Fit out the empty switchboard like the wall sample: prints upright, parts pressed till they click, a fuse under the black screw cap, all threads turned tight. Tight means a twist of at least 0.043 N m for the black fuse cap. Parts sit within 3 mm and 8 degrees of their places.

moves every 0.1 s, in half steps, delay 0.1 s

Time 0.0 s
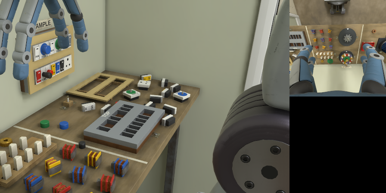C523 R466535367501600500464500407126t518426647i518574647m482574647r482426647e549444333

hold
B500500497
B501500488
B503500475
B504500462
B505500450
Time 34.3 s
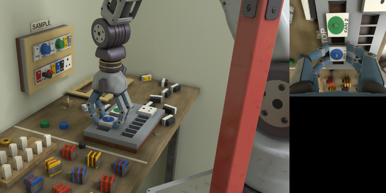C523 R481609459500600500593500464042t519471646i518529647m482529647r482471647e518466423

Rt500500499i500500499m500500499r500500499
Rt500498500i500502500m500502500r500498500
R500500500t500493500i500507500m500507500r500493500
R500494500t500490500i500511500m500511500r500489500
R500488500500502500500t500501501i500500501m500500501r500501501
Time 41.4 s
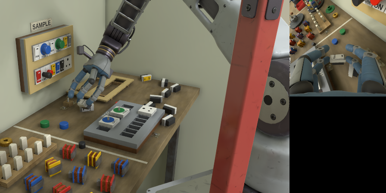C523 R456603480457565437436528572040t518472646i518528647m482529647r482471647e518500459

R493518490505490546500r500503499
R498518494504496522500
R500514498503498508500r500504499
hold
R500500500500500500500
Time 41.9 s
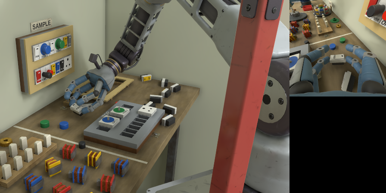C523 R454606478442549435425500566040t518472646i518528647m482529647r482471647e520506463

hold
R500502500
R500510500r500504499
R500518500m500496499
R502518504
R504512506t500498500i500503500m500499499r500502499
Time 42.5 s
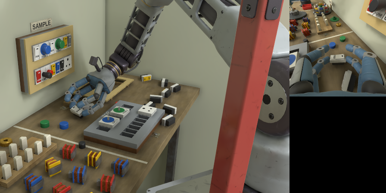C523 R454609478442549435425500566040t518472646i518528647m482529646r482471647e520507464

R507508508t500494501i500506500m500503500r500497500
R507506508i500506500m500504500r500496500
Rt500496500m500504500r500496500
R502502502r500497500
Rr500498500
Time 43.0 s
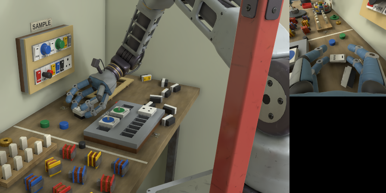C523 R455610480442549435425500566052t518466647i518534646m482533646r482467646e520509465

R500500500502500498500
R496496494517500483500
R489494489536500467500
R487492485545500461500
R489498489545500459500t500502500i500498500m500499500r500501500
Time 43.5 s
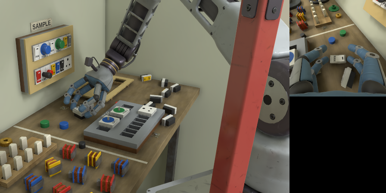C523 R454611479450566444425500566053t518465646i518534646m482534646r482466646e519502460

R489500489545500457500t500505500i500495500m500495500r500505500
R489502491543500459500t500508500
R494500494528500474500t500505500i500495500m500496500r500505500
Rt500505500i500495500m500496500r500505500
Ri500495500m500501500r500499500
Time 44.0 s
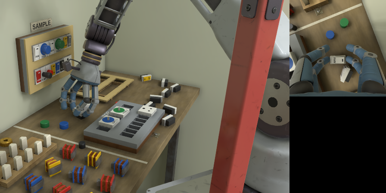C523 R453612477474592470425500566041t518472647i518529647m482530646r482471646e511487444

R500498500t500504499i500494499m500494499r500506499
R500486500t500515494i500478492m500476492r500524492
R506468498500498500500t500526488i500464482m500460482r500540482
R529450486502490500500t500524488i500466481m500457479r500543478
R556442472502480500500t500486506i500518507m500497501r500503501
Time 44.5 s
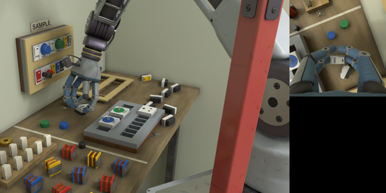C523 R454607477475592471425500566000t518492639i518503637m482528646r482473646e512485443

R583448456502470500500i500522510m500496501
R601464449500464500500m500495501r500504501
R603486451500464500500m500493500r500506500
R589506458500468498500r500507499
R556518472498480498500m500492499r500508498
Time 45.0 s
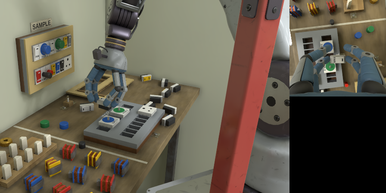C523 R477598466482592466410498543032t518476647i518524647m482528648r482471648e524471436

R525518488498490498500m500491498r500509498
R506512498r500509498
Rm500490498r500510498
Rm500489497r500511497
hold
R500502500m500488497r500512497
R500508498502502498500m500487496r500513496
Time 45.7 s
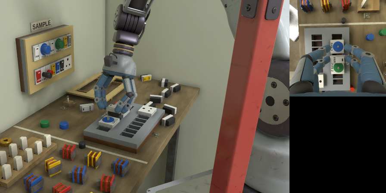C523 R483601464486592464407500536032t518476647i518524647m482528648r482472648e525471436

R500516496
R500516496502502498500m500486496r500514496
R500512498
R500506500m500485496r500515496
R500506500r500516496
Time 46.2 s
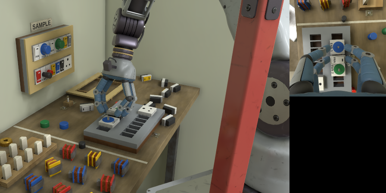C523 R483604463486593466407500538032t518476647i518524647m482528647r482472647e524471437

R500506500m500484495
R500506500m500483495r500517495
Rm500483495r500518495
Rm500482495
Rr500519495
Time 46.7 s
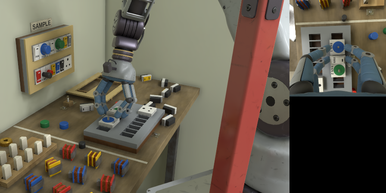C523 R483605463487593466407500538032t518476647i518524647m482528647r482472647e524472437

Rm500481495
Rr500520494
R500498500m500480494r500521494
R500494500496498500500
R500486502488496505500m500479494r500522494
R500482504480496507500r500522493
R502482504477496510500m500478494r500523493
R502486502480496507500m500478493r500524493
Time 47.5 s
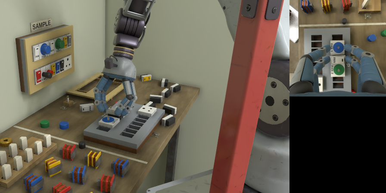C523 R483602463485590459407501536032t518476647i518524647m482527647r482472647e525473439

R500492502488498505500m500477493
R500496500r500525492
Rm500476493
Rm500475492
Rr500526492
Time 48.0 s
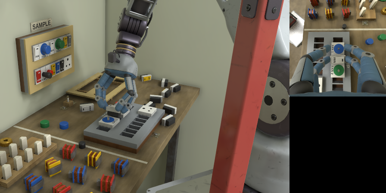C523 R483600463483585450406501534032t518476647i518524647m482528647r482472647e526475442

R500502500m500474492r500526491
R502510500496498500500r500527491
R502516498492498503500m500473491
R502516498r500528491
R500514496m500472491r500528490
R500512496r500529490
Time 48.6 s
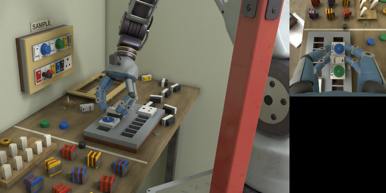C523 R483602463482583447406501533032t518476647i518524647m482527647r482473647e525477444

R500510498
R500508498m500471490r500530489
R500508498
Rm500470490r500531489
hold
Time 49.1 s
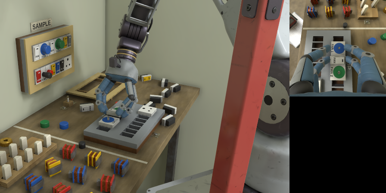C523 R483604463482583448406501533032t518476647i518524647m482528647r482473647e525478445

Rm500469489r500531489
hold
Rm500468489r500532488
R500502496
R500498498m500467488r500533488
R500494498504500498500
R500490498510500495500m500466488
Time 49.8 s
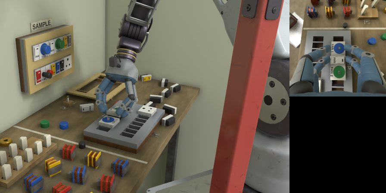C523 R483604463482583448406501533032t518476647i518524647m482528647r482473647e525478445

R498486494520500493500m500466487r500534487
R496486494525500490500m500465487
R498488494523500490500r500535486
R498494498516500493500m500465486
R500496500508500497500m500464486r500536486
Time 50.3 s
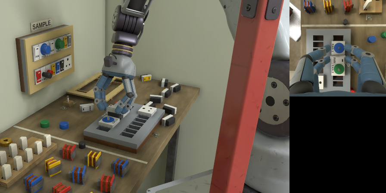C523 R483601462488592463406502534032t518476647i518524647m482527647r482473647e525471437

Rm500464485
R500500500502500500500r500536485
Rm500463485r500537485
Rm500463484
Rm500462484r500537484
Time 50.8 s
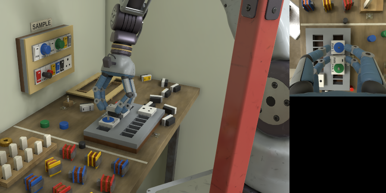C523 R483601463489593465406501534032t518476647i518524647m482527647r482473647e525470435

hold
R500508500500500498500m500462483r500538484
R500518500
R500518500
R502512500
R500508500
R500506500m500461482r500538483
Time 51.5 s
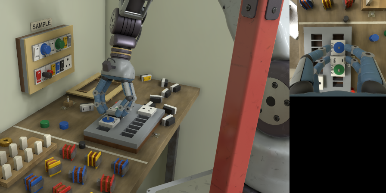C523 R483604463490593465406502534032t518476647i518524647m482527647r482473647e523472436

R500506500
R500506500
hold
hold
R500506498
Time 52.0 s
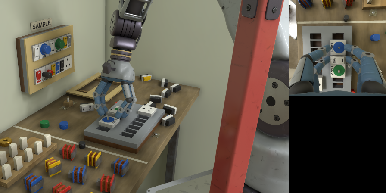C523 R483605463490593466406502534032t518476647i518524647m482527647r482473647e523472437

R500510498
R500512498
R500514498m500462483
R500512498500500500500r500539483
hold
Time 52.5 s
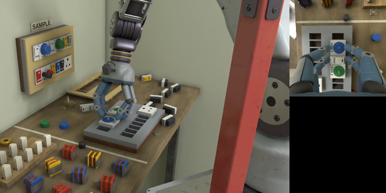C523 R483606462490593466406502534032t518476647i518524647m482527647r482473647e523473437

R502502500
R502498500
hold
hold
R500500500t500498500i500503500m500464484r500537484
Rt500494500i500506500m500467485r500533485
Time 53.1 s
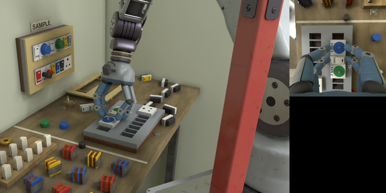C523 R483606462490593466406502534032t518475647i518524647m482527647r482473647e523473437

R500502500t500491500i500509500m500471487r500529487
Rt500490500i500511500m500475489r500525489
Rt500492500m500477490r500522490
Rm500479491r500520491
Rm500481492r500519492
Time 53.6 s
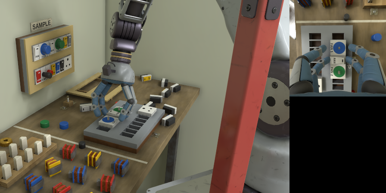C523 R483607462490593466406502534057t518463647i518536647m482528645r482473645e523473437

Rm500482494r500517494
Rm500484495r500515495
R500496500m500486496r500513496
R502490500502500502500m500488497r500512497
R502484500504502506500t500502500i500498500m500492499r500508499
R502478502507504508500t500505500i500495500m500500501r500500501
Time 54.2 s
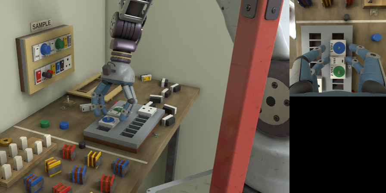C523 R483606462489593466406502534059t518462647i518537647m482528645r482472645e523473437

R502480502506504506500t500509500i500491500m500502502r500498502
R502482500506502506500t500510500i500489500m500502501r500498501
R500482500506502506500t500511500i500488500
R502488500t500511500i500488500
Rt500502500i500498500m500498500r500502500
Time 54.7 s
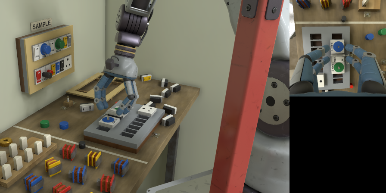C523 R483601463483594472407494536036t518474647i518526647m482531646r482470646e527468433

Rt500510497i500485495m500481496r500519496
Rt500502500i500498500m500499500r500501500
Rt500504501i500498501m500500501r500500501
Rt500500501i500502502m500502502r500498502
Rm500496501r500504501
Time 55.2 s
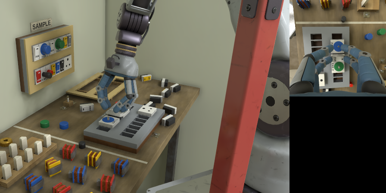C523 R483601463482594472407494537017t518483646i518516646m482525646r482475646e527467432

Rm500495500
Rm500494500r500505500
R498502500t500501500i500498499m500496499r500505499
R498508500t500515494i500478490m500479491r500522491
R500516500t501500500i500501500m500499500r500501500
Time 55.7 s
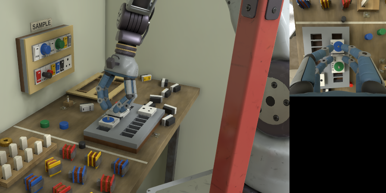C523 R483601463483594472407494537016t518484646i518516647m482519647r482481647e527467432

R500524498500500502500t500496501i500506502m500502502r500497502
R498526496
R497538492t500497501m500510505r500490505
R497546492m500512506r500489506
R497546492m500514507r500487507
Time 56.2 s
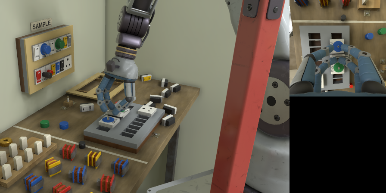C523 R483603463481595474407492537016t518484646i518516646m482509641r482491641e527468433

R497546492m500515509r500486509
Rm500517510r500484510
Rm500519511r500482511
R497544492m500521511r500480511
R498540494m500523512r500478512
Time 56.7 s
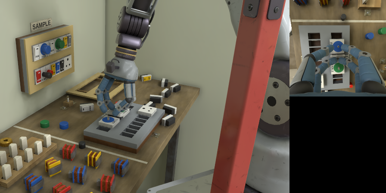C523 R483603463482595475407492537017t518484646i518516646m482509641r482491641e526468433

R498536494m500524511r500477511
R498530494m500525511
R498528494m500526509r500475509
R498522496m500528509r500474509
R498518496m500530508r500473508
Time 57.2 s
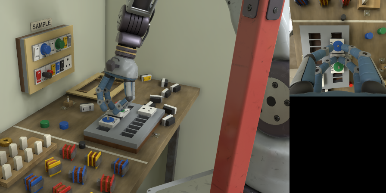C523 R483602463482595474407492537017t518484646i518516646m482508644r482491644e527467433

R500512496m500531508r500472508
R500510494m500530506r500473506
R498506494r500476504
R498502494t500499500i500501500m500503499
R500488498t500496500i500504500m500488495r500498498
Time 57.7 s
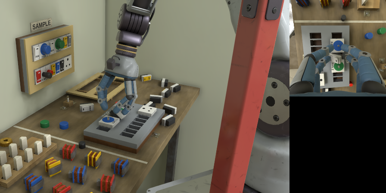C523 R483602463482595473407493536017t518483646i518517646m482536652r482466652e527467433

R500484500t500492500i500508500m500488495r500507496
Rt500490500i500510500m500497497r500508496
Rt500489500i500511500m500505499r500503497
Rt500490500i500511500m500508499r500497498
hold
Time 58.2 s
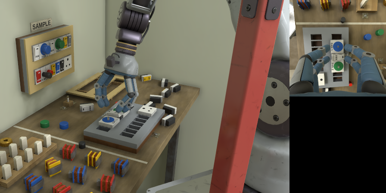C523 R483600463482594472407493537038t518472646i518527647m482528647r482470648e528466432

Rm500504500
Rr500499500
hold
hold
R496500502491502493500
R494502504483502485500
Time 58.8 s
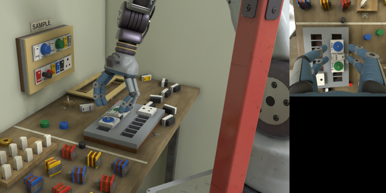C523 R483599463482594472407493537052t518466646i518534646m482534647r482466647e528466432

R492508507476502478500
R492512505474502476500
R492518505481502481500
R496518502
R500518502
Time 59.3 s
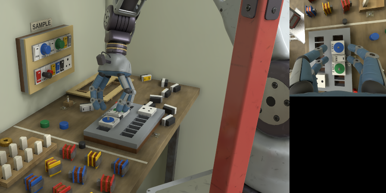C523 R482601463497590456409515538052t518466646i518534646m482534647r482466647e521476439

R500520500500500500500t500502500i500498500m500498500r500502500
R500518500t500505500i500495500m500495500r500505500
R500512500t500508500i500492500m500491500r500508500
Rt500505500i500495500m500495500r500505500
Rt500505500i500495500m500499500r500505500
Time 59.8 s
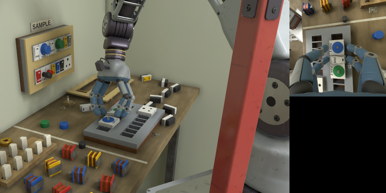C523 R481605464497589455409516538043t518471647i518530647m482530647r482470647e519478441

Rt500501500i500499500m500498500r500502500
Rt500510497i500485496m500483496r500516496
Rt500523491i500467486m500464486r500535486
R500502500t500533483i500455472m500449471r500550471
R500500500t500521489i500470482m500453475r500547475
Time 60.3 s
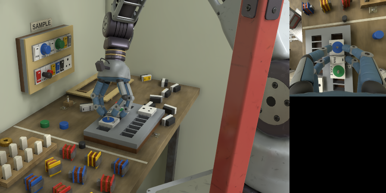C523 R482606464497590456409516538011t518485643i518512642m482528646r482472647e519478441

R500496500t500484506i500522509m500495500r500504500
R500490500t500483507r500505501
R500486500m500494500r500506500
R500484500i500510503m500492499r500508499
R500482500500500502500t500499500m500490498r500509498
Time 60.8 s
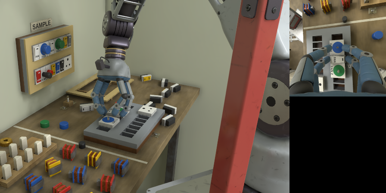C523 R482604464498589455409516538028t518477646i518521646m482529648r482472648e520478441

R504480500503500510500m500490498r500508498
R508480497507498520500t500501500i500499500
R512484497510498529500i500499500m500499500r500499500
R510492495512498529500m500503500r500497500
R508502497509500519500m500504501
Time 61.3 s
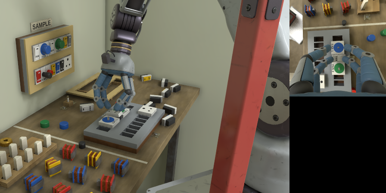C523 R482600463486590459407503537031t518476647i518524647m482519646r482480646e525472438

R502506498
R500506502500500502500
Rr500499501
hold
hold
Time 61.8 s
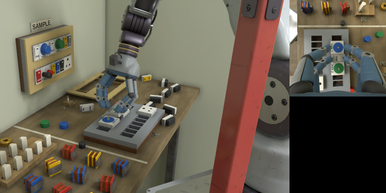C523 R483600463478590462407493537030t518477647i518523647m482523647r482477646e528470437

R498498498506500498500t500504500i500497500m500496500r500503500
R496494498510500497500t500505500i500495500m500494500r500506500
Rt500505500i500495500
Rt500501499i500498499m500498499r500502499
Rt500509497i500487496m500487495r500513495
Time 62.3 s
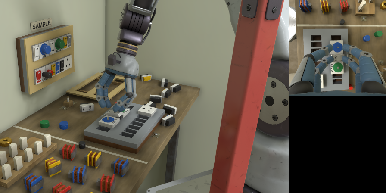C523 R483600463479592466407493537022t518481647i518519647m482518647r482481647e528468435

Rt500501500i500499500m500499500r500502500
R500504500t500503499i500495498m500494498r500506498
R500508500t500497502i500504502m500505502r500496502
R498508500
R496506500
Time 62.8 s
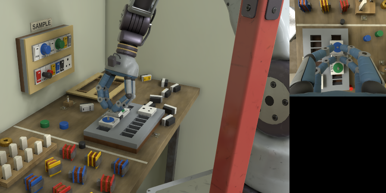C523 R483601463479592466407493537014t518484646i518514645m482514645r482486645e528469435

R496506500r500498501
R496508500r500498501
R496508500
R496508500
R498508500500500500500r500499501
